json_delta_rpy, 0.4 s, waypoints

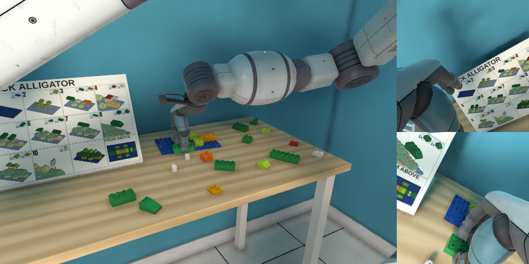R 609 37 816, 3 -2 -100, 96 -27 4, 25, tips 21 35 153, 30 81 154, 6 81 154. L 637 451 1133, 0 0 -100, -100 0 0, 119, tips 21 14 152, 30 -130 154, 6 -130 154. Base. Camera -151 461 1199, 78 -50 -37, -53 -85 1

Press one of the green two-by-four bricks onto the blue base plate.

{"right": {"position": {"x": 118.2, "y": -10.8, "z": 2.3}, "rotation": {"roll": 0.5, "pitch": -0.3, "yaw": 2.2}, "grip": 0.09, "thumb": {"thumb_x": 3.1, "thumb_y": 27.9, "thumb_z": -9.0}, "index": {"index_x": -0.8, "index_y": -19.3, "index_z": -6.1}, "middle": {"middle_x": 0.4, "middle_y": -10.2, "middle_z": -3.7}}, "left": {"position": {"x": -0.3, "y": 0.1, "z": 0.2}}, "base": {"forward": 0.0, "left": -0.1, "turn_left": 0.0}}
